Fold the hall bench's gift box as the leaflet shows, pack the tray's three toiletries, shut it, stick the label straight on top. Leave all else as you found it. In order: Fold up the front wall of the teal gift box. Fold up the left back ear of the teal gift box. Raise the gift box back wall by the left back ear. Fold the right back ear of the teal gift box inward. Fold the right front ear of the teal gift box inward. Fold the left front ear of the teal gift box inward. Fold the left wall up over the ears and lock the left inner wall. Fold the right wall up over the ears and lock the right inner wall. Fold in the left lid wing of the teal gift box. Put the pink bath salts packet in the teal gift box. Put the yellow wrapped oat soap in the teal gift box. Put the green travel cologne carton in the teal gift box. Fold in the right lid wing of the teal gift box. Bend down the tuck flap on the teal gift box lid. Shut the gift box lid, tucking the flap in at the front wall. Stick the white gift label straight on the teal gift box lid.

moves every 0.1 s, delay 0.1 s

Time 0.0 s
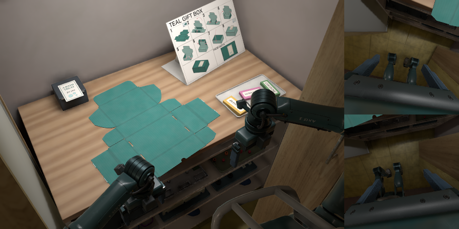C547 R559696393500600500582500557110e631653375 L482724361500600500582500557110e437680301

hold
R500499500 L500499500
R500495500e500495500 L500495500e500495500
R500490500e500490500 L500490500e500490500
R500486500e500486500 L500486500e500486500
R500483500e500483500 L500483500e500483500
R500478500e500480500 L500479500e500480500
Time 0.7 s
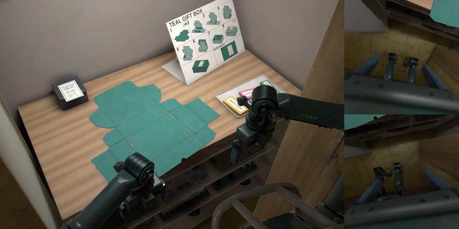C547 R559693393500600500582500557110e631649375 L481721361500600500582500557110e437676301

R500474500e499478499 L500475500e501477500
R500476500e499478499 L500476500e501478500
R500480500e500479500 L500479500e500480500
R500481500e500479500 L500480500e500480500
R500480500e500480500 L500480500e500480500
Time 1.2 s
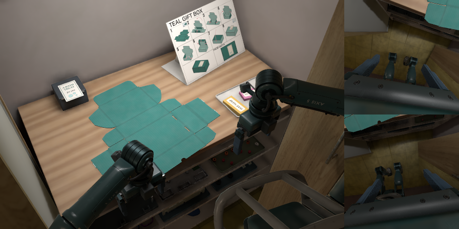C547 R559680393500600500582500557110e631637375 L481707361499600500582500557110e438665301

R500479500e500480500 L500480500e500480500
R500480500e500480500 L500481500e500480500
R500480500e500480500 L500480500e500480500
R500481500e500480500 L500480500e500480500
R500481500e500480500 L500481500e500480500
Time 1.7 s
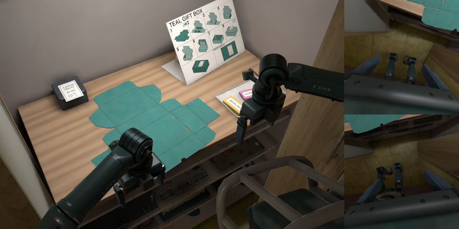C547 R559668393500600500582500557110e631626375 L481696361499600500582500557110e438654301

R500480500e500480500 L500480500e500480500
R500480500e500480500 L500480500e500480500
R500480500e500480500 L500480500e500480500
R500481500e500480500 L500481500e500480500
R500480500e500480500 L500480500e500480500
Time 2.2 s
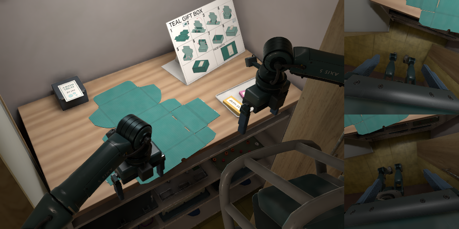C547 R559658393500600500582500557110e630615375 L481686361500600500582500557110e438643301

R500480500e500480500 L500480500e500480500
R500480500e500480500 L500480500e500480500
R500481500e500480500 L500481500e500480500
R500481500e500480500 L500480500e500480500
R500480500e500480500 L500480500e500480500
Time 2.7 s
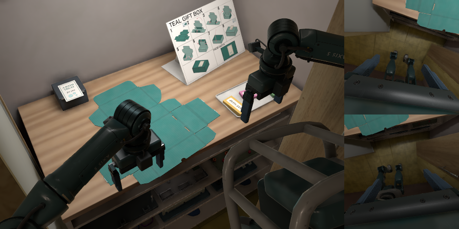C547 R559646393500600500582500557110e631604375 L481674361500600500582500557110e438631301

R500480500e500480501 L500481500e500481500
R500480500e500480501 L500480500e500480500
R500481500e501480500 L500481500e500480500
R500484500e501481501 L500484500e499481500
R500489500e501485501 L500489500e499486500
